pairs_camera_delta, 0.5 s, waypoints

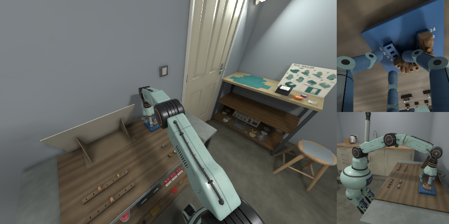R -135 87 860, 6 86 51, 97 7 -23, 38, tips 0 -28 146, 23 13 146, -24 14 147. Base. Camera 650, 0 -79 -61

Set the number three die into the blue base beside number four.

position x=+3 y=-18 z=-21 rotation rx=+0.0 ry=-1.1 rz=-0.2 grip=+4 thumb thumb_x=+0 thumb_y=-1 thumb_z=+0 index index_x=+4 index_y=+3 index_z=+1 middle middle_x=-1 middle_y=+0 middle_z=+0 | base forward=+0 left=+0 turn_left=+0.0
